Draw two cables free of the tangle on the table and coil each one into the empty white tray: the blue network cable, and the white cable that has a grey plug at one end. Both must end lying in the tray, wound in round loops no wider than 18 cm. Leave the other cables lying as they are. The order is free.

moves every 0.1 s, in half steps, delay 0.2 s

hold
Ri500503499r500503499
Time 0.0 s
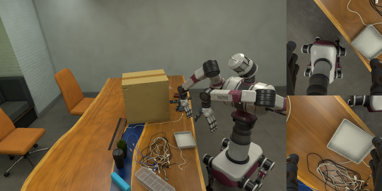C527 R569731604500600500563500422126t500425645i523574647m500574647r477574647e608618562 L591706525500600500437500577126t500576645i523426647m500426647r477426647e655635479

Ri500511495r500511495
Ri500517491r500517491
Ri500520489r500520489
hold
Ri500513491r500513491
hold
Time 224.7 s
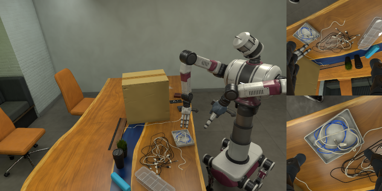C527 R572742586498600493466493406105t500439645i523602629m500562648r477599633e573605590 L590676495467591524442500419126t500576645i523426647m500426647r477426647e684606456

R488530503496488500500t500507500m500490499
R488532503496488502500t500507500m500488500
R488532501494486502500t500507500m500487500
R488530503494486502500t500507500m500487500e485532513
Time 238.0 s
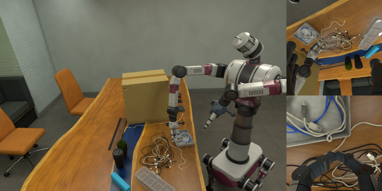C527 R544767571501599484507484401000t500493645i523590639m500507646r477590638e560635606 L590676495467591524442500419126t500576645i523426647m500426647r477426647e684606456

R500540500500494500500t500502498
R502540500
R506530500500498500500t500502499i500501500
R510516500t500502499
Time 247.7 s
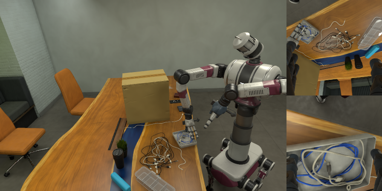C527 R581776586505597478522477405126t500424645i523602630m500574647r477603629e563642592 L590676495467591524442500419126t500576645i523426647m500426647r477426647e684606456

R484502497
R482500495
R482500495
R482500493
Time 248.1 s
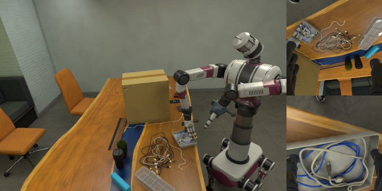C527 R579778586505597478522477405126t500424645i523602630m500574647r477603629e562643593 L590676495467591524442500419126t500576645i523426647m500426647r477426647e684606456

R482500495
R482498495
R486498497
R496496498
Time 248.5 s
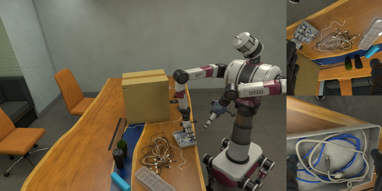C527 R575778584505597478522477405126t500424645i523602630m500574647r477603629e562642596 L590676495467591524442500419126t500576645i523426647m500426647r477426647e684606456

R504490500
R508480502
R506472502
R506462500
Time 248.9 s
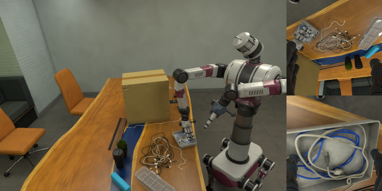C527 R574777584505597478522477405126t500424645i523602630m500574647r477603629e561641597 L590676495467591524442500419126t500576645i523426647m500426647r477426647e684606456

R504452496e506454498
R504442496e508440502
R502436494e510434508
R502444496e512442507
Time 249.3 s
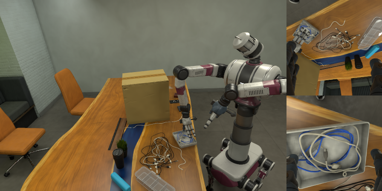C527 R575769584505597478522477405126t500424645i523602630m500574647r477603629e562633596 L590676495467591524442500419126t500576645i523426647m500426647r477426647e684606456

R502460498e510458506
R502480498e504478506
R500494498e500492504
R500500500
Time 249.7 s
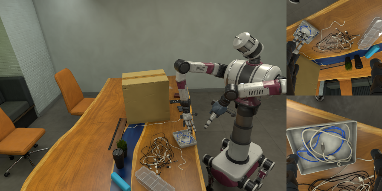C527 R576757583505597478522477405126t500424645i523602630m500574647r477603629e565621598 L591676495467591524442500419126t500576645i523426647m500426647r477426647e684607456

hold
R498500496
R495504482
R490508463
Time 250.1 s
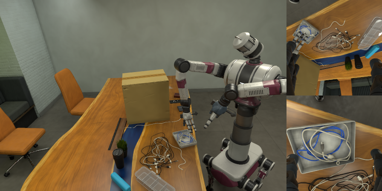C527 R576756583505597478522477405126t500424645i523602630m500574647r477603629e565620598 L590676495467591524442500419126t500576645i523426647m500426647r477426647e684606456

R481512439
R476514421502498500500
R474516415
R474516413
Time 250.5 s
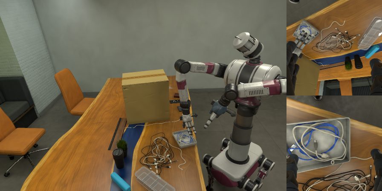C527 R573758576505597478522478405126t500424645i523602630m500574647r477603629e565622595 L590676495467591524442500419126t500576645i523426647m500426647r477426647e684606456

R474516413
R476516415
R477520425500500500500
R481522437
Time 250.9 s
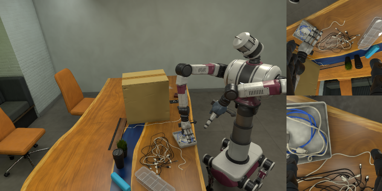C527 R567761557506598479523479405126t500424645i523602630m500574647r477603629e566627587 L590676495467591524442500419126t500576645i523426647m500426647r477426647e684606456

R486526455
R489530471
R495526484
R496520490
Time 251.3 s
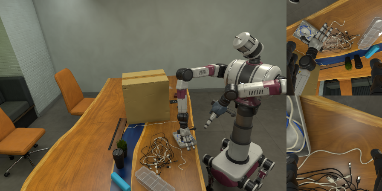C527 R563765544506598480523479405126t500424645i523602630m500574647r477603629e567635583 L590676495467591524442500419126t500576645i523426647m500426647r477426647e684606456

hold
hold
R500500500
hold
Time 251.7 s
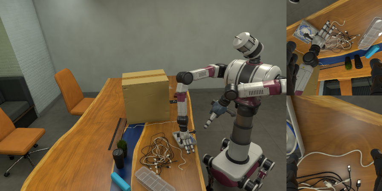C527 R562771541506598480523479405126t500424645i523602630m500574647r477603629e567640582 L590676495467591524442500419126t500576645i523426647m500426647r477426647e684606456

hold
R500504500
R500510500500502502500
R500518500
R500522498
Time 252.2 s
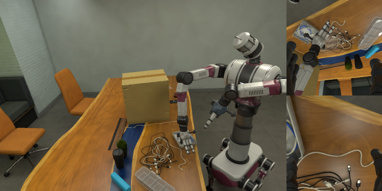C527 R562771541506598479523479405126t500424645i523602630m500574647r477603629e567640582 L590676495467591524442500419126t500576645i523426647m500426647r477426647e684606456

R500520500
R500516500
R500514500
R500514500
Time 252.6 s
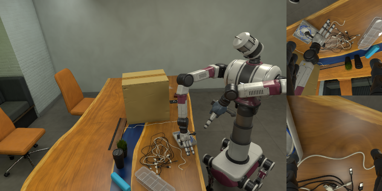C527 R562775541505598480522479405126t500424645i523602630m500574647r477603629e567644580 L590676495467591524442500419126t500576645i523426647m500426647r477426647e684606456

R500510504
R502506508t500501500
R504504510
R504502510
